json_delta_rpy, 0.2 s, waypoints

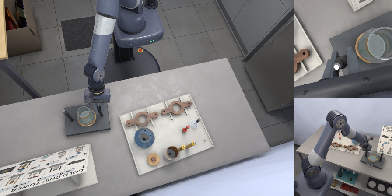R 534 -285 123, 46 -11 -88, -23 -97 0, 17. Base. Camera 878 -243 1103, -33 19 -92, 28 95 9

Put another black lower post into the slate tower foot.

{"arm": {"position": {"x": -0.3, "y": -0.7, "z": -3.4}, "rotation": {"roll": 0.0, "pitch": 0.1, "yaw": 0.0}, "grip": 0.26}}
